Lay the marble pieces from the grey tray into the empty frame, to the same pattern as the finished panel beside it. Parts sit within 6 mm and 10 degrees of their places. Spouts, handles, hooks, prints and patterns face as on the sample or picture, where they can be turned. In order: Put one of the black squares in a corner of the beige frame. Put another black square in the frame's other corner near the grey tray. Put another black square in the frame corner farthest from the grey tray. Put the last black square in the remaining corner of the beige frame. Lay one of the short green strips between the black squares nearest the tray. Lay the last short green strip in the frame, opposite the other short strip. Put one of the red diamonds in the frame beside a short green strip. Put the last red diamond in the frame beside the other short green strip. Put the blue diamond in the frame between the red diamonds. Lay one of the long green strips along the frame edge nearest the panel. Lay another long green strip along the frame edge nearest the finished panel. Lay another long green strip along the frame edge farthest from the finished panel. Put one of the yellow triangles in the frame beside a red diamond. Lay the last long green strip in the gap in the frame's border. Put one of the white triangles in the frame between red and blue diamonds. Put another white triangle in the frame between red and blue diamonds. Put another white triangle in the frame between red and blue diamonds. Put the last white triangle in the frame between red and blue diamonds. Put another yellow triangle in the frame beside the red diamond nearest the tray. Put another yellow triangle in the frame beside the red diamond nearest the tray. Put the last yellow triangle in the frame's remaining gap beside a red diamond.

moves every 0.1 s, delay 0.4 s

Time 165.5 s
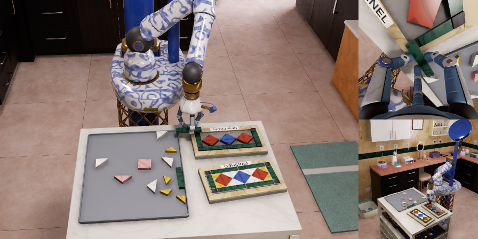C537 R518780604500600500419499441025t500481646i520511647m483508645e526667668

R511501500
R504501500
hold
hold
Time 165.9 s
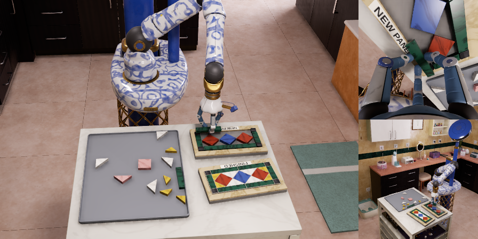C537 R536781606500600500419499441025t500481646i520511647m483509646e530672673

Ri494495497
hold
hold
R500501499500501499500i492496497m503498498
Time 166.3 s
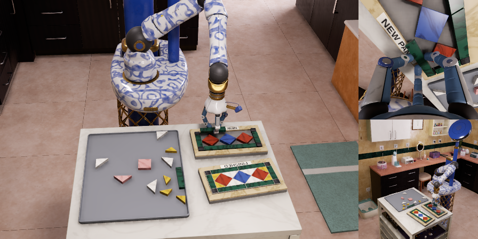C537 R539782606500600500419500441025t500481646i520511647m484509646e531673673

R500503499500501498500
R500505499
R500505500
R500503500i493496497m504500499
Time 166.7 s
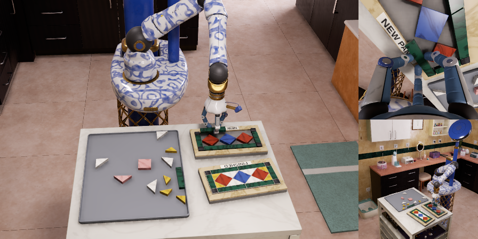C537 R539782606501600500419500441025t500481646i520511647m484509646e531673673

hold
R500500500
hold
Rt500502499i495496498m503501499
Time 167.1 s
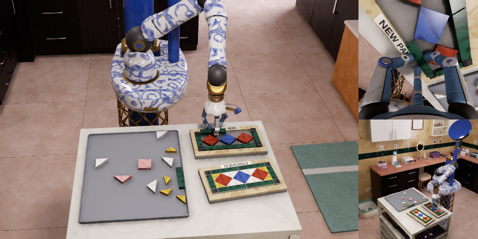C537 R539784606502600500419501441024t500481646i519511647m483507645e531674672

Rt500501500i498499500m501500500
Rt500499500i501500500m499500500
Rt500498500i501501500m499501500
Rt500498500i501501499m498501500
Rt500497500i502501499m497502500
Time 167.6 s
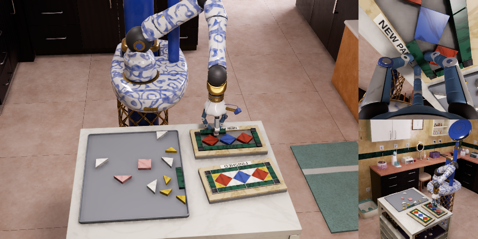C537 R539784605502600500419501441024t500481646i520511647m483508645e531674672

hold
Rt500497500i501500500m498503501
Rm498503501
R499500502
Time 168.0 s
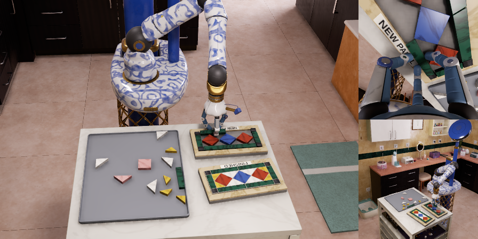C537 R539784605502600500419501441028t500479646i521512647m482508645e531674672

R499500504
hold
hold
hold
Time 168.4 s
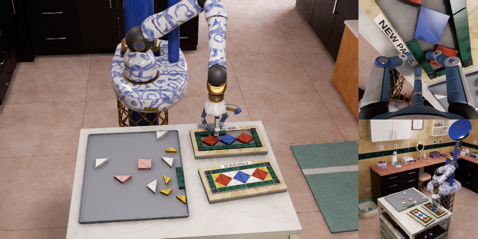C537 R539784606502600500419501441033t500476646i523513647m479511646e531674672

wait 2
R500495500
R500491500
R500492500
R500497500
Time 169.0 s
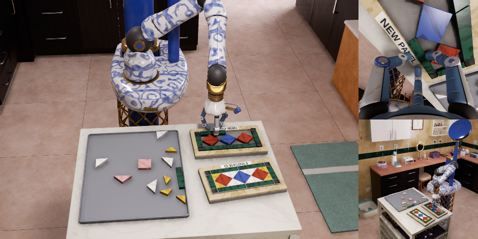C537 R539784607502600499419501441034t500475646i522513647m479512646e531673672

hold
hold
R494492491500498500500t500502500i497499500m502499500
R487485480500494500500t500501500i497498499m503499499e496496488
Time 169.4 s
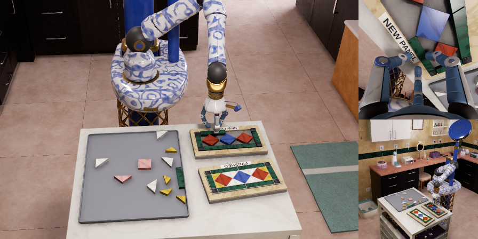C537 R539781607502600500419502441034t500475646i522513647m479512646e530672673

R477483467500490500500t500503499i494497498m505497498
R469486456500487501500t500499500i499500500m500501500
R462490446500484501500t500503499i496498499m503498499
R459494441500482500500t500500501i501501501m499501501e489506447
R457498439500482500500t500501500i498499499m501499500
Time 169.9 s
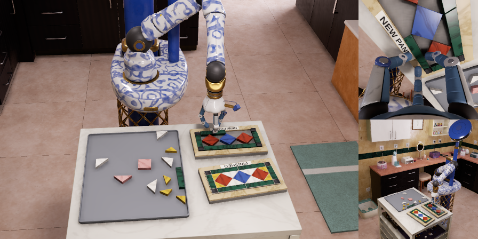C537 R536778603502600500421501438031t500476646i521512647m480511646e529671671

R457503439499482501500t500502499i496498498m503498499
R457507438499482501500t500501500i499499500m500500501
R458510440499482500500t500499501i502501501m498501501
R462513447499484500500i504502502e477524452
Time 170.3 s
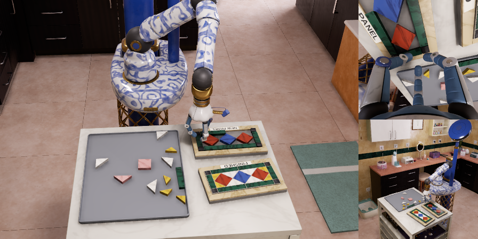C537 R521774581502600500437501422026t500478646i518510646m482510645e525671652

R469515456499487500500t500499501e480525461
R480517470499491500500e486521473
R488515482499495500500
R495510493
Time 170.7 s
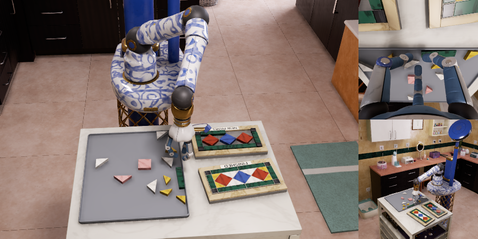C537 R503776555500600501460501408024t500479646i516510645m483510646e516678627

R499505498
R500501500499500500500
hold
hold
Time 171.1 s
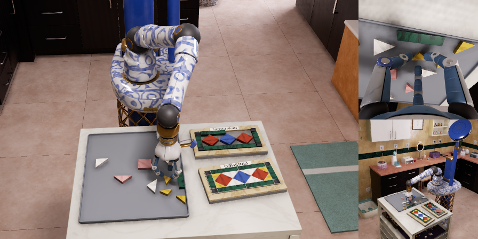C537 R493782542500600501473501404029t500478647i519511646m481511646e509688614

hold
hold
R500506500
R500512500
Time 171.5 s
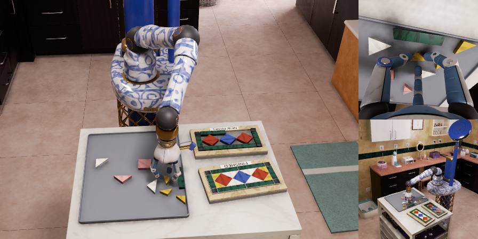C537 R492784541500600500474500403029t500478647i519511647m481511646e509688613

R500511500
R500507501
hold
hold
hold
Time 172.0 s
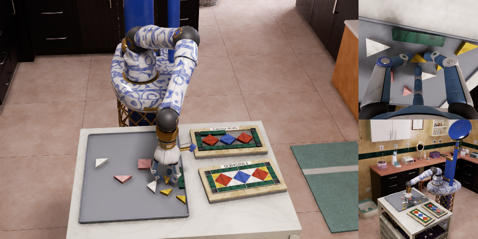C537 R492786541500600500474500404029t500478647i519511647m481511646e509690613

Rt500503500i498499500m502499500
Rt500505500i496497500m504498500
Rt500505500
Rt500505500i496497500m504498500
Rt500505500i496498500m504498500
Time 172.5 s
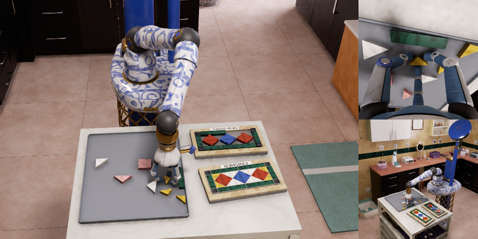C537 R492788541500600500474500404029t500478647i519511647m481511646e509690613

Rt500504500i495498500m504498500
Rt500502499i498499499m502499499
Rt500503498i495497497m504497497
hold
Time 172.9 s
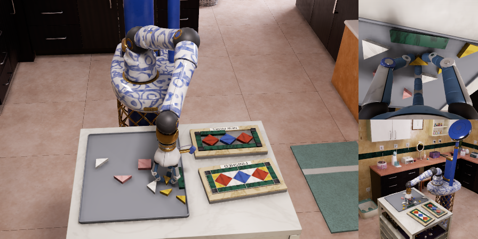C537 R492788541500600500474500404019t500484647i515508647m485509647e509690613

Ri496498498
hold
hold
R500497500
R500493500500501500500
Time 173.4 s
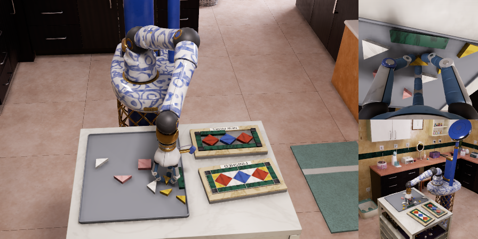C537 R492788541500600500474500404016t500485647i514508646m485508646e509690613

R502488501
R507486504500502500500
R515486509500505500500
R523488514500508500500
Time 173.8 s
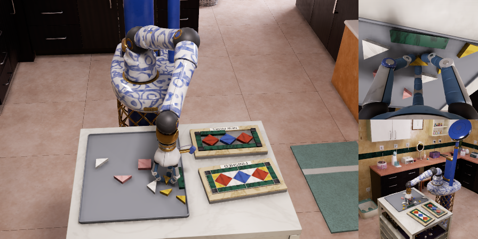C537 R492788541500600500474500404016t500485647i514508646m485508646e509690613

R533491519500511500500e521494524
R542495525500513500500e526497528
R551498530500516500500e527497533
R556499534500518500500e527498535
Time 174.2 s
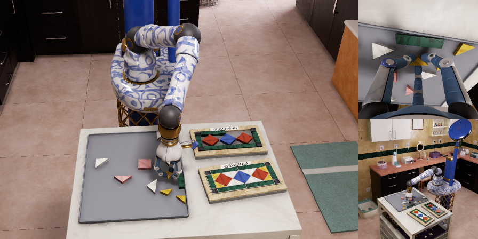C537 R496783543500600500470500405016t500485647i514508646m485508646e511687616

R558499535501518500500e526501536
R558500535501518500500e524504536
R558500535500519500500e522506535
R558500535500519500500e519507534
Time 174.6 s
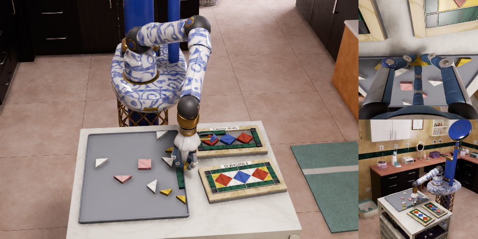C537 R513780553500600499452499412016t500485647i514508646m485508646e521684627

R559500535500519499500e517509532
R557500534500519499500e516512529
R552501532500517500500i497498498m504499498
R546501528501515500500
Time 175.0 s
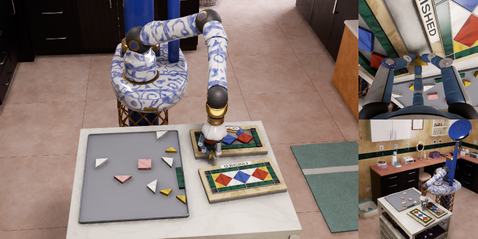C537 R537780568500600499430499428016t500485647i514508646m485508646e531686643

R537502522501512499500
R528502517500509499500
R519502511500506499500
R510501506500504499500
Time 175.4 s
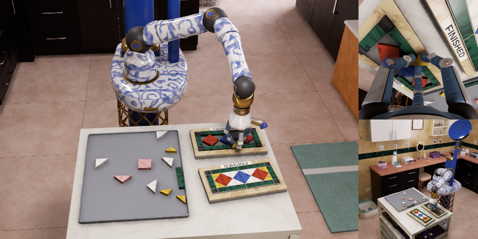C537 R562780582499600499414499449016t500485647i514508646m485508646e538690656

R504501502
hold
hold
hold
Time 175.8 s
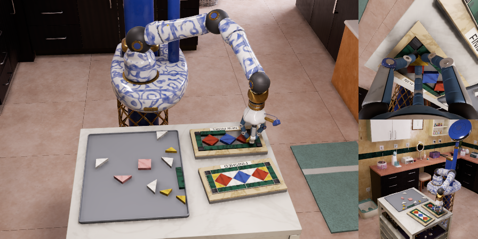C537 R574781590500600499408500462016t500485647i514508646m486509646e540694660

hold
R500501500m503497499
R500503500
R500503500499500500500
hold
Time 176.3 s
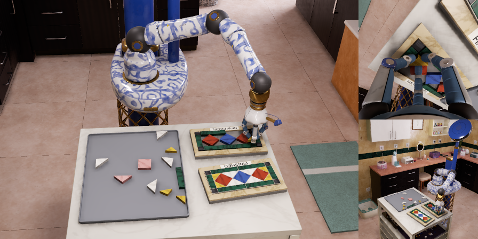C537 R576781590501600499407500463016t500485647i514508646m486509646e540694660

hold
hold
Rt500502499i498499499m502499499
Rt500501500i499500500m501500500
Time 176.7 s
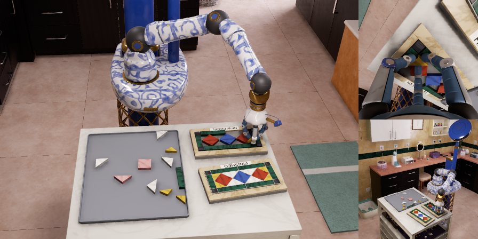C537 R576782590501600499407500463016t500485647i514508646m485508646e540695660

R500499500t500499500i501501500m499501500
Rt500498500i502501500m498501500
Rt500497500
Rt500498500
Rt500498500
hold
